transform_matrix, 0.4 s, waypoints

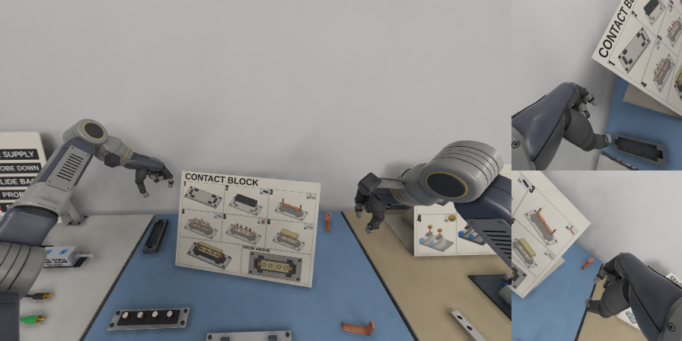R 459 -278 228, 0 0 -100, 100 0 0, 20, tips 15 20 125, 15 67 126, 6 43 75, -10 40 66, -21 39 60. L 643 304 197, -1 -1 -100, -64 77 0, 40, tips 15 -9 125, 15 -85 125, 6 -43 74, -10 -40 66, -21 -39 59. Base. Camera 124 -3 575, 86 -2 -52, -3 -100 0
right matrix: 0.001 1.000 -0.002 0.459 1.000 -0.001 0.001 -0.278 0.001 -0.002 -1.000 0.228; gripper: 0.020; thumb: 0.015 0.020 0.125; index: 0.015 0.067 0.126; middle: 0.006 0.043 0.075; ring: -0.010 0.040 0.066; little: -0.021 0.039 0.060
left matrix: -0.770 -0.637 -0.008 0.643 -0.637 0.771 -0.008 0.304 0.011 -0.001 -1.000 0.197; gripper: 0.040; thumb: 0.015 -0.009 0.125; index: 0.015 -0.085 0.125; middle: 0.006 -0.043 0.074; ring: -0.010 -0.040 0.066; little: -0.021 -0.039 0.059
base: 0.000 0.000 0.000

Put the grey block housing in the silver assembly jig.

right matrix: 0.000 1.000 -0.002 0.459 1.000 0.000 0.001 -0.278 0.001 -0.002 -1.000 0.228; gripper: 0.008; thumb: 0.015 0.032 0.124; index: 0.016 0.059 0.125; middle: 0.006 0.044 0.074; little: -0.021 0.039 0.059
left matrix: -0.974 -0.228 0.000 0.624 -0.228 0.974 -0.002 0.345 0.000 -0.002 -1.000 0.107; gripper: 0.044; thumb: 0.015 -0.006 0.125; index: 0.015 -0.087 0.125; middle: 0.006 -0.043 0.075
base: 0.000 0.000 -0.001
